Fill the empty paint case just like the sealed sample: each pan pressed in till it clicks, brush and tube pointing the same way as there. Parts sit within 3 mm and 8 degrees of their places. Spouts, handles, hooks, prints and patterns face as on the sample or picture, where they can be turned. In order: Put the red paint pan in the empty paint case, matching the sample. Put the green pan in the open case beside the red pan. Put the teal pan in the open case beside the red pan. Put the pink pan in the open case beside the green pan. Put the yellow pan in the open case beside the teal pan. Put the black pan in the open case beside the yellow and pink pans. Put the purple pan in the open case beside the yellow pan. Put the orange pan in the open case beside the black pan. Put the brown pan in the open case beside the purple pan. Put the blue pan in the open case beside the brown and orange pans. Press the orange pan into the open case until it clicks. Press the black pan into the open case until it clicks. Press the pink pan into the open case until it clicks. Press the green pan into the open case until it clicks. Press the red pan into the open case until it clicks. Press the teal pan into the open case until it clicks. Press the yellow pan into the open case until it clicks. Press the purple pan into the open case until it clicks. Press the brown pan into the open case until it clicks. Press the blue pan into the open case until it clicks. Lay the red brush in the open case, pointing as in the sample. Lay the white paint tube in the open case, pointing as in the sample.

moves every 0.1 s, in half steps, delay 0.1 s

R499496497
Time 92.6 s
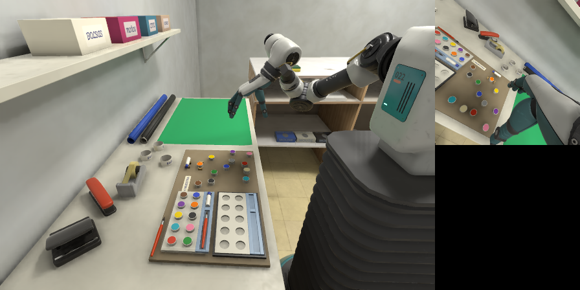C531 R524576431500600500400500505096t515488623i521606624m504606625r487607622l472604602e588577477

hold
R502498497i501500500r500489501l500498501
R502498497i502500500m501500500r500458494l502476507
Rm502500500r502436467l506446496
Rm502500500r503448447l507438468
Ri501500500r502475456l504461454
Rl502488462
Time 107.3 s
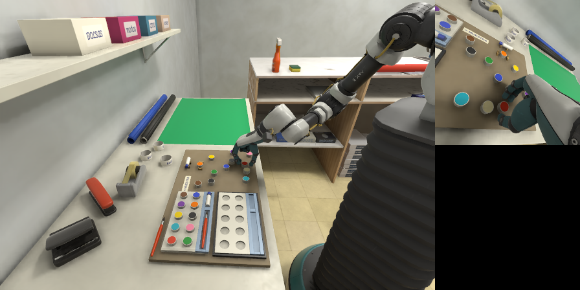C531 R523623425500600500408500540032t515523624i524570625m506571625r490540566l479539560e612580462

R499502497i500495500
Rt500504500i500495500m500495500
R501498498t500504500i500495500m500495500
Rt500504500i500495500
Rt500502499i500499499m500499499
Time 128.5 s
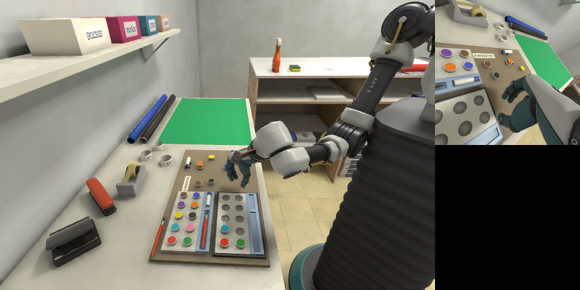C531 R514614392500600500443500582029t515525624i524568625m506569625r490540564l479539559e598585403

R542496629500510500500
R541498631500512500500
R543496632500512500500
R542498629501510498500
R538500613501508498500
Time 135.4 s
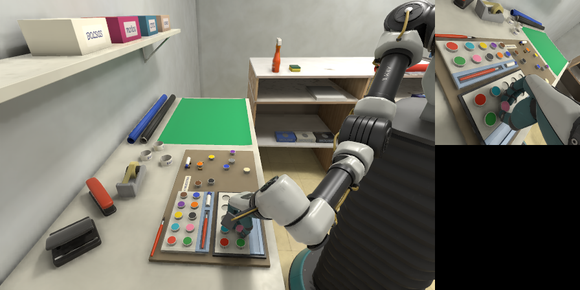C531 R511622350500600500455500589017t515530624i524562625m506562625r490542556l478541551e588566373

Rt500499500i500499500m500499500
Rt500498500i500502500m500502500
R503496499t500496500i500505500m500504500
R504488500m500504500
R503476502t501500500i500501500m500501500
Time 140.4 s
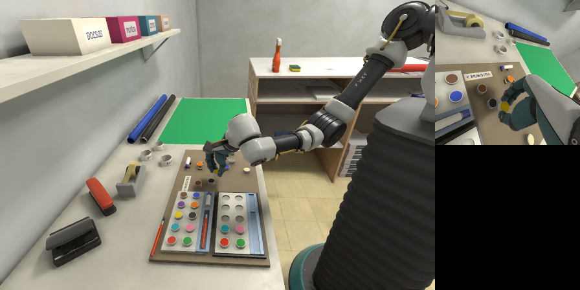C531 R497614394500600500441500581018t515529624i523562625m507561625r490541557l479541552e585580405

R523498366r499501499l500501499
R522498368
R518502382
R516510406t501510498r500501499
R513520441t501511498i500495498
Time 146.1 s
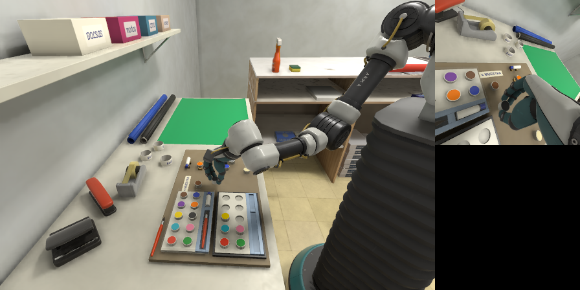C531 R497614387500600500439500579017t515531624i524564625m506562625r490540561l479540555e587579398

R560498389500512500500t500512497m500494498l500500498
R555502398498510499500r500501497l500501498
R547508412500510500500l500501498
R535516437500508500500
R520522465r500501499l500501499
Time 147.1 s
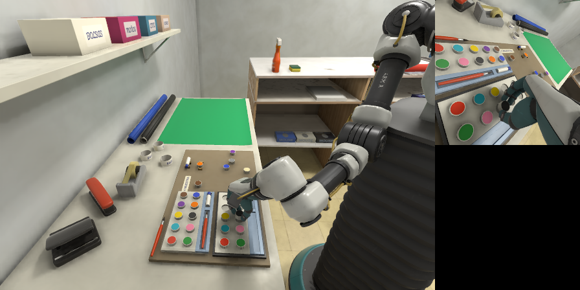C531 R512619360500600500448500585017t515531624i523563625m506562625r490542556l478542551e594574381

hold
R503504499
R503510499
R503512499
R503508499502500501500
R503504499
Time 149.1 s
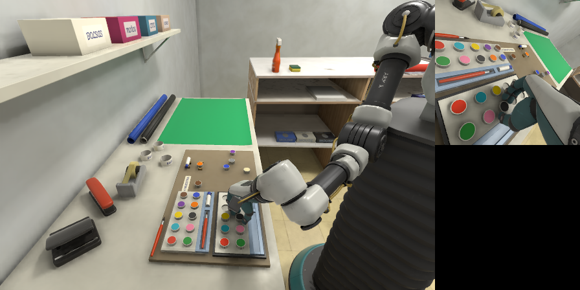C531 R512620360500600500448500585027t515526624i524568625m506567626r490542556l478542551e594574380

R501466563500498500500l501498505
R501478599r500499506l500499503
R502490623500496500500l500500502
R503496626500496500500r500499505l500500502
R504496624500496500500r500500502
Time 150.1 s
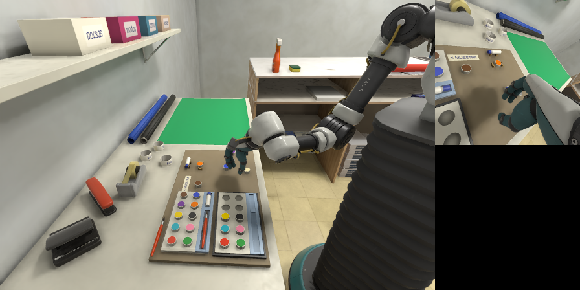C531 R512614408500600500443500583028t515526624i524568625m506569626r490540566l479539559e597587421

R503496626500496500500
R503496621
R503500605500496500500
R502508586
R502516554
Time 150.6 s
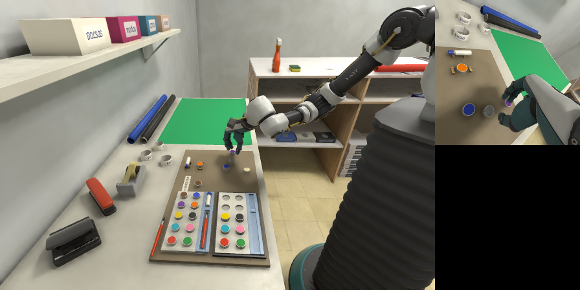C531 R512614438500600500441500581028t515526624i524568625m506569626r490540566l478539559e597577459

R501520526
R502514505
hold
hold
hold
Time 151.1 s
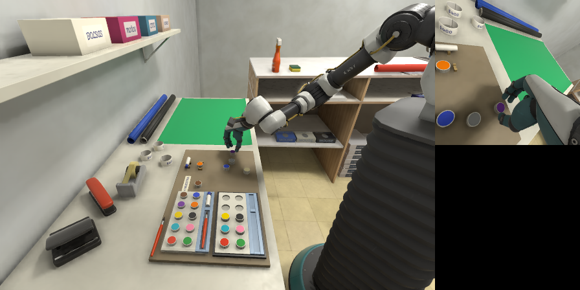C531 R513618446500600499441500581028t515526624i524568625m506569626r490540566l478539559e597571468

hold
hold
R499496497
R497496496
hold
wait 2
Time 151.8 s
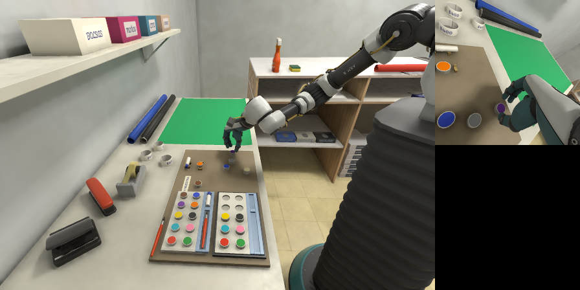C531 R512618446500600500441500581028t515526624i524568625m506569626r490540566l478539559e597571468

R503510499
R503522499
R503524499501498498500
R501516498t500505500i500495500m500494500
R499506497502500501500
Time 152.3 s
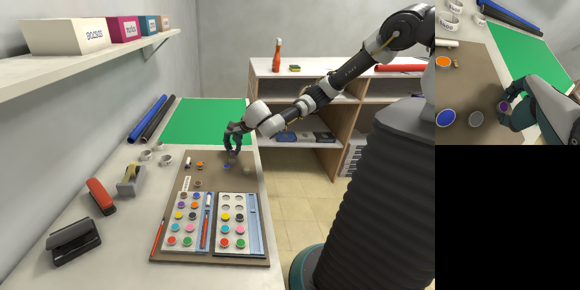C531 R513622446500600500440500580028t515526624i524568625m506569626r490540566l478539559e598573466

R499504497i500494500m500494500
Rt500504500i500494500m500494500
R501498498t501502499i500498499m500498499
Rt501508498i499497499m500497498r500500499l501500499
Rt502513496i499495498m500495497r500500497l501500497
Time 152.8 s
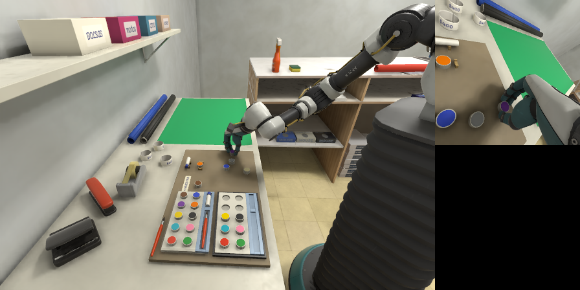C531 R512623446500600500441500580019t515529624i524563626m506563626r490540566l478539559e599574465

Rt502514496i499494498m500494497
R500486496t501514496i499493498m500493498r500500497l501500497
R501464494r500500497l501500498
R497450469l501500498
R491452426r500500497l500500498
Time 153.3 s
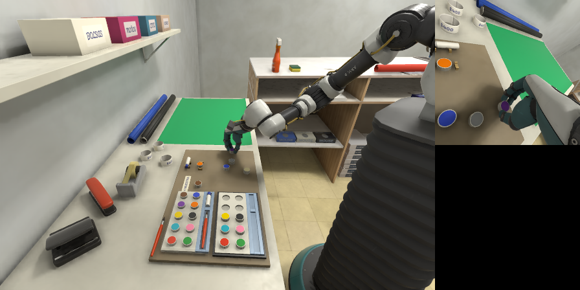C531 R512619445500600501441499580017t515531624i524562625m506562625r490540562l479539555e598573466

R486466386
R483482367r500501497l500500498
R482494364
R482498364
R483498367r500501498l500501499
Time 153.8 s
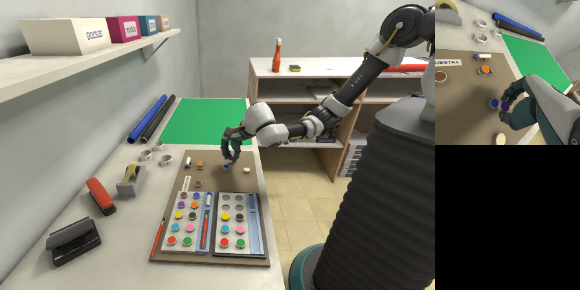C531 R508614414500600501441500580017t515531624i524562625m506562626r490540558l479539553e594586427

R484498369
R485498368
R485498368r499501499l500501499
R485502375
R487506392
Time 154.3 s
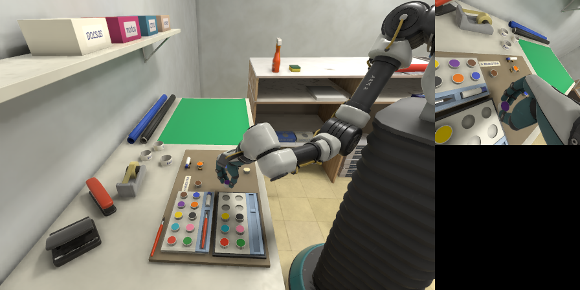C531 R504614381500600501441499580017t515531624i524562625m506562626r490542556l478541551e590580396

R493514423
R497522460
R500522484
hold
hold
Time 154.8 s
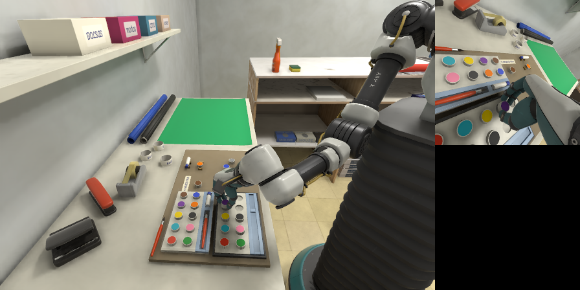C531 R502619370500600501441499580017t515531624i524562625m506562626r490542556l478541551e588576388

hold
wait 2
R505496503
hold
hold
R503496499
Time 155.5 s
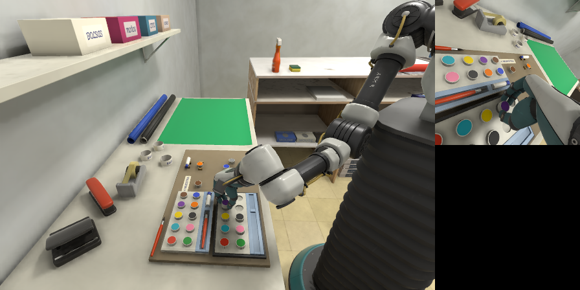C531 R502619371500600500441500580017t515531624i524562625m506562626r490542556l478541551e589576388

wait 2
R503502499
R503508499
R504512500
R504508500
R503504499
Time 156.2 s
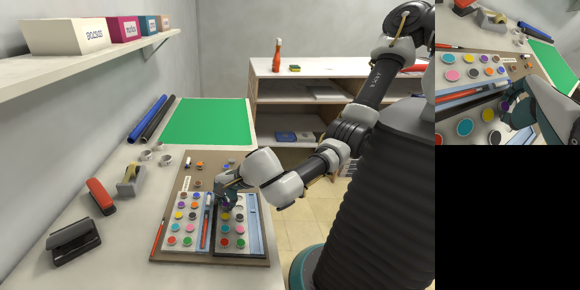C531 R503621371500600501441500581017t515531624i524562625m506562626r490542556l478541551e589576388

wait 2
R503496499
hold
Rt501507498i499496499m500497498r500501500
R503498499t499500500i500499500m500499500r500500499
Rt500498500i500502500m500502500r500499500
R503496499t500496500i500504500m500504500r500499500
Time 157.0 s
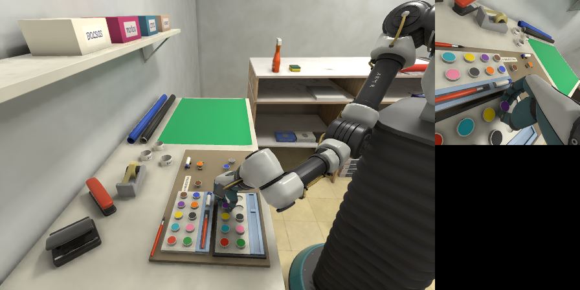C531 R503622371500600501441499580018t514529624i524563626m506563626r490542556l478541551e589576388

R503490499t500496500i500505500m500505500
R503480499r500501500
R500468504500498500500t500499500i500503500m500503500r500499502l500499501
R497460514500494500500r500499506l500499503
R486464541500488500500t501500500r500499505
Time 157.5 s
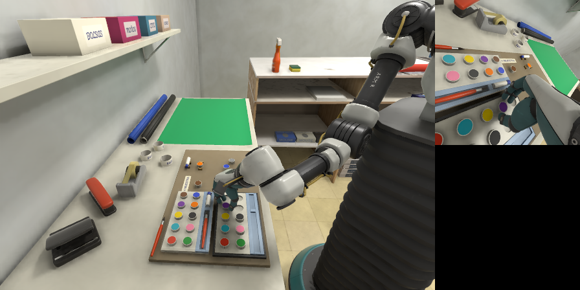C531 R502619371500600500440500580028t514526624i524568626m506568626r490541557l478541551e589576388

R472476574500482500500l501499506
R459486601500478500500r500500502
R454492610500476500500t500499500r500500502
R455494612500476500500r500500502l500500502
R456496611500476500500r500500502l500500502
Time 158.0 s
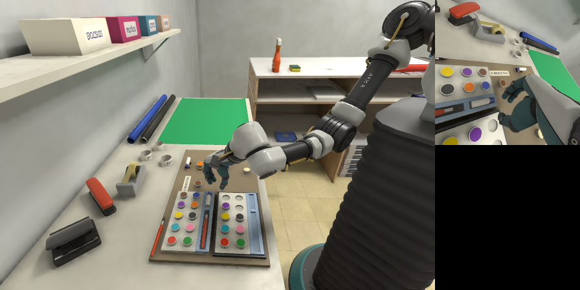C531 R495614389500600500429500570029t515525624i524569626m506569625r490540563l479539558e585580404

R455494608499476502500r500500502
R455494608499476502500r500500502
R458498603500478500500
R465504591502482501500
R475512564502486501500
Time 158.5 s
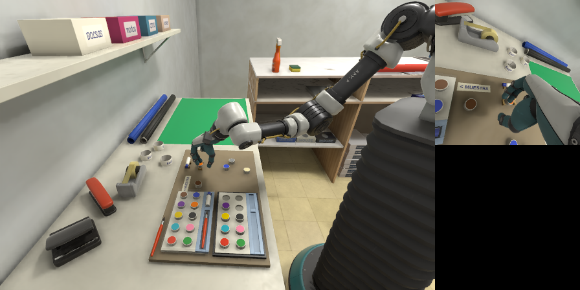C531 R483614416501600500416501554029t515525624i524569626m506569625r490540565l478539560e580578429

R489520535499490502500
R498516512
R501508503
R501500498502500501500
hold
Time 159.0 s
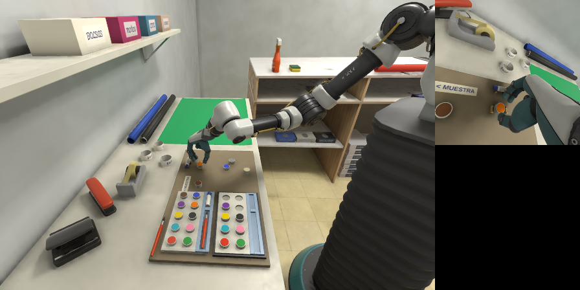C531 R479618425500600500412500548029t515525624i524569626m506569625r490540566l478539560e579576437

R503496499
R502498501
R503508499
R504520497
R504520497
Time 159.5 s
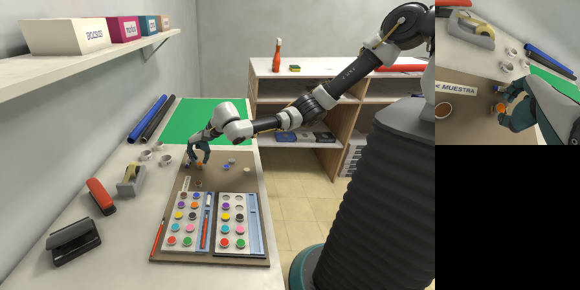C531 R479619425500600500412500548029t515525624i524569626m506569625r490540566l478539560e579576436

R503514499t500504500i500494500m500495500
R503506499
R503502499i500494500m500495500
Rt500503501i500494500m500494500
Rt500503501i500494500m500494500
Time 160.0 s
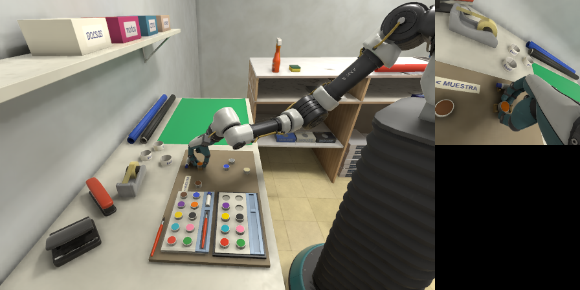C531 R479623425500600500412500548021t515528624i524564626m506564626r490540566l478539560e580577435

Rt500501500i499498500m500499500
Rt501506498i499497499m500498498r500500499l501500499
Rt501512496i498495498m500496497r500500497l501500497
R504486497500502500500t501515495i499493497m499494497
R506464494500508500500t501513496r500500497
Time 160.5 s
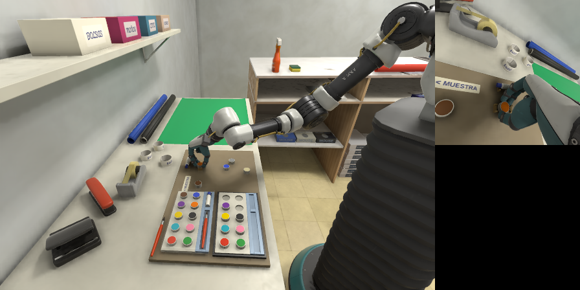C531 R479623425500600500412500548018t515529624i524561626m507562625r490540565l479539559e580577435

R518448471500514500500t501514496i499491497m499492497r500500497l501500497
R539448435500522500500
R560466401500526500500r500500497
R569482385500528500500r500501497l500500498
R573492383500528500500
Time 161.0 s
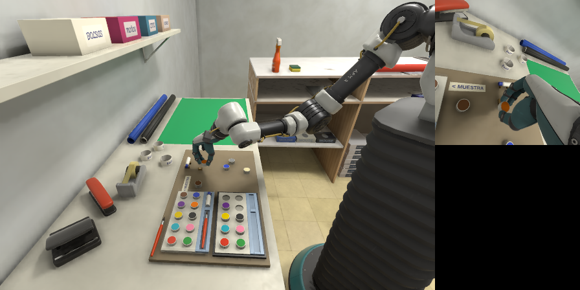C531 R486614414500600500419500559016t515530624i524561625m506561625r490540560l479539555e581579427

R573496383500528500500
R572498380500528500500r500501498l500501498
R573498383501528498500
R568500391501526498500
R560506405500522500500r499501499l500501499
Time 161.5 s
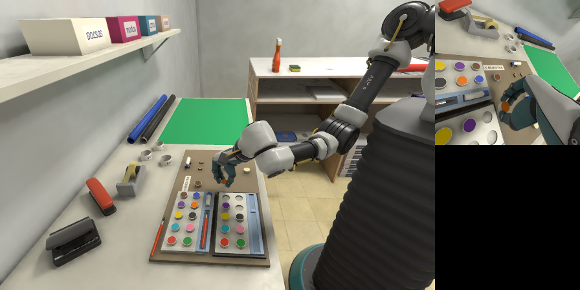C531 R505614382500600500438500578016t515530624i524561625m506561625r490541557l479540552e593581395

R543516432500518500500
R524522461498512499500
R510520487498508499500
R504512497
hold
